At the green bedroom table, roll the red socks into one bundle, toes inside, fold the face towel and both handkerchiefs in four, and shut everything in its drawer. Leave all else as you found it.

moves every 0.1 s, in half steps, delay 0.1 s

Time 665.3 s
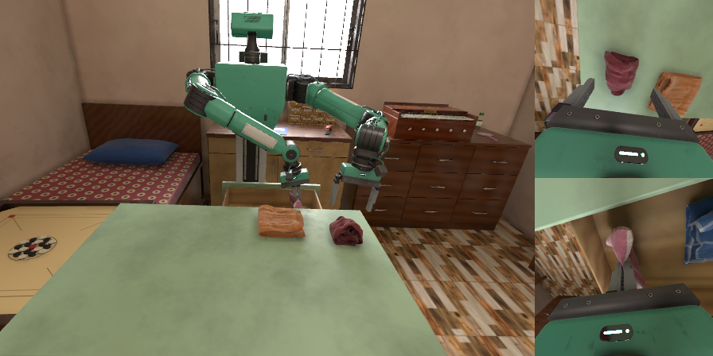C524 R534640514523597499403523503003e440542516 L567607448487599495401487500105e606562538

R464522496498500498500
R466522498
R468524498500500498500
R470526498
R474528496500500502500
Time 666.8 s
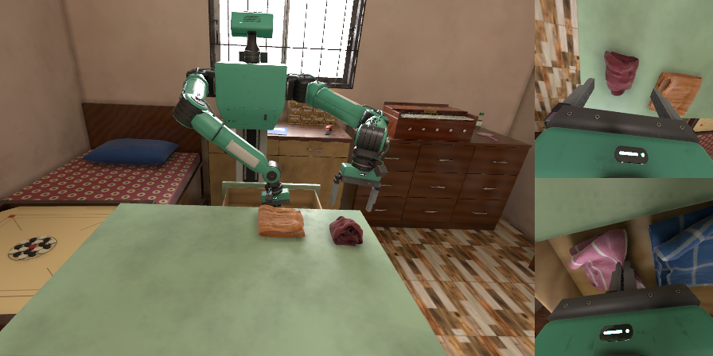C524 R516662510519598499402519503003e432552515 L568607448487599495401487500105e606561538

R490512500500500502500
hold
hold
hold
R496496502500500500507
R492498500500500500516
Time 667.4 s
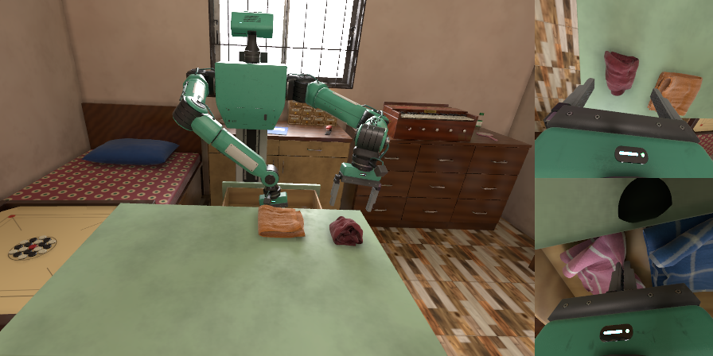C524 R514664510517598500402517503013e432553516 L568607448487599495401487500105e606561538

R488498500
R488498502500500500509
R488498502
R488494502
R488476504
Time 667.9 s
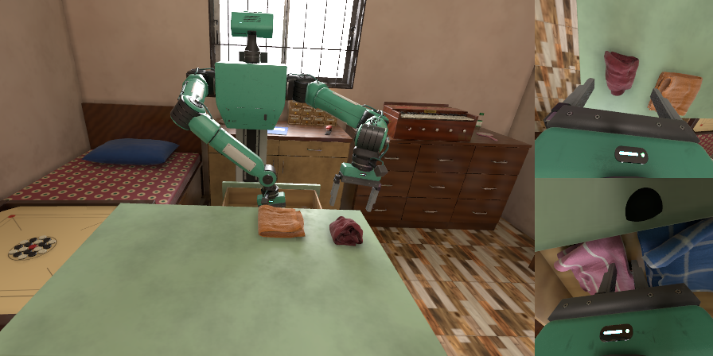C524 R512664510517598500402517503028e430552515 L567607448487599495401487500105e606561538

R490456504
R492446504
R492442504500500500505
R490428504
R490412506500500500503e480436496 Le494500494
